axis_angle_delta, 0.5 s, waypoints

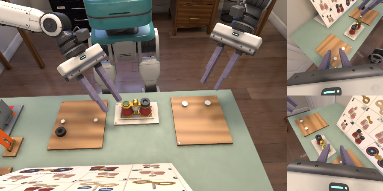R 520 -47 101, 50 44 -74, 66 -75 0, 43. L 496 265 118, 41 -46 -79, -74 -67 0, 34. Base. Camera 890 24 559, -64 5 -76, 11 99 -3

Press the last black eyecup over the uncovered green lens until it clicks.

right position: 2.8 -16.9 -1.3; rotation: -0.02 0.03 -1.00 28.2
left position: 0.0 0.0 0.0
